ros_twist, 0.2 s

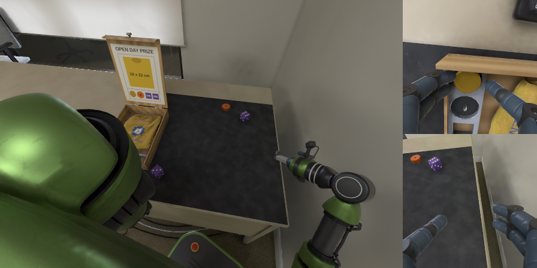R 563 -31 159, 69 33 -65, 43 -90 0, 62, tips 0 -40 145, 12 39 147, -12 39 147. L 181 661 51, 0 0 -100, 90 43 0, 42, tips 0 30 146, 12 -27 146, -12 -33 147. Base. Head 35 52. Camera 93 46 717, 51 36 -78, 58 -81 0

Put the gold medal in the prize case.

right_twist: {linear: {x: 0.000, y: 0.000, z: 0.000}, angular: {x: 0.00, y: 0.00, z: 0.00}}
right_gripper: {position: 0.062}
right_thumb: {thumb_x: 0.000, thumb_y: 0.000, thumb_z: 0.000}
right_index: {index_x: 0.000, index_y: 0.000, index_z: 0.000}
right_middle: {middle_x: 0.000, middle_y: 0.000, middle_z: 0.000}
left_twist: {linear: {x: 0.007, y: -0.005, z: 0.039}, angular: {x: 0.00, y: 0.00, z: 0.00}}
left_gripper: {position: 0.046}
left_thumb: {thumb_x: 0.000, thumb_y: 0.009, thumb_z: 0.000}
left_index: {index_x: 0.000, index_y: -0.019, index_z: 0.005}
left_middle: {middle_x: 0.000, middle_y: 0.000, middle_z: 0.000}
cmd_vel: {linear: {x: 0.000, y: 0.000}, angular: {z: 0.00}}
head: {pan: 0.00, tilt: 0.00}
